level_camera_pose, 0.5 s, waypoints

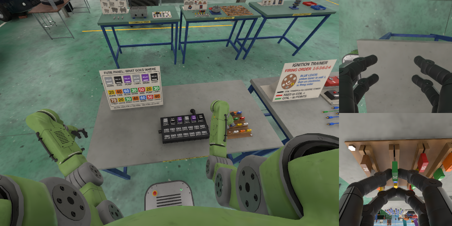R 414 744 414, 57 82 7, -12 0 99, 2, tips 19 -9 146, 18 9 146, -18 5 145, -18 -4 146. L -505 680 253, 0 100 0, -13 0 99, 60, tips 19 38 147, 18 -38 147, -18 -37 147, -18 38 146. Base. Head -7 56. Camera 810, 0 83 56, 100 0 0
R603686353557582507488500599002t500500500i500500500m500500500r500500500 L374670313500600500487500599060t500500500i500500500m500500500r500500500 B500500500 E500500

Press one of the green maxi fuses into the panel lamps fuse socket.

R586673353557582507488500599000t500524486i500465477m500468478r500533477 Lt500501500i500499500
